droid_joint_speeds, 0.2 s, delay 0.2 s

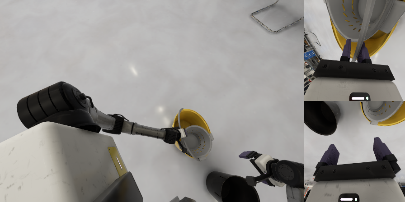R joints 57 44 -66 97 67 -92 47, 531 -253 586, 0 0 -100, 0 100 0, 94. L joints 0 6 -41 88 -17 -48 123, 417 7 341, 63 -20 -75, -72 22 -66, 20. Torso joints 48. Base. Camera 189 48 1172, 19 31 -93, 86 -51 0

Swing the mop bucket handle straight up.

[0.00, -0.01, 0.00, -0.01, 0.00, 0.00, -0.01, 0.00, 0.43, -0.23, 0.13, -0.29, 0.56, -0.82, -0.33, 0.79, 0.000, 0.000, 0.000, 0.00]
